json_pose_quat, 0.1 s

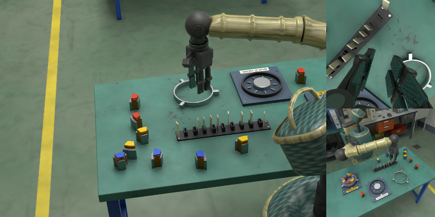R 735 -137 166, -1 0 -100, 100 5 -1, 32. Base. Camera -492 737 1234, 68 -40 -61, -54 -84 -6
{"arm": {"position": [0.735, -0.137, 0.166], "rotation": [0.005, -0.689, -0.724, 0.002], "gripper": 0.032}, "base": [0.000, 0.000, 0.000]}

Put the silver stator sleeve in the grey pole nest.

{"arm": {"position": [0.762, -0.185, 0.146], "rotation": [-0.001, -0.750, -0.662, 0.003]}}
